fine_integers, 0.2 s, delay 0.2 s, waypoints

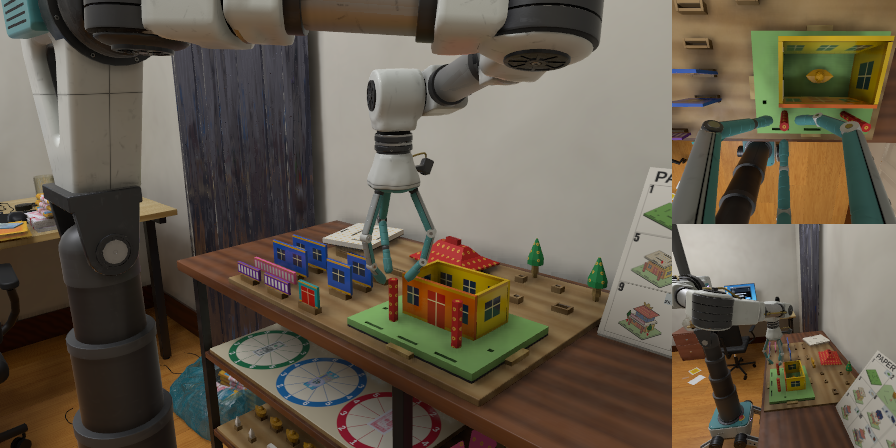R 410 -183 114, -1 1 -100, -49 -87 0, 39, tips 0 -26 199, 22 13 199, -22 13 199. Base. Camera -210 -776 432, 62 74 -26, 76 -65 -4
40970,-18301,11420,-30329,7928,131,3879,0,-2609,19905,2234,1282,19940,-2214,1272,19947,0,0,0

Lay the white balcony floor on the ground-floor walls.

41187,-18193,21999,-30352,8113,-12,9006,0,-5387,19908,4723,2693,19945,-4691,2699,19952,0,32,2
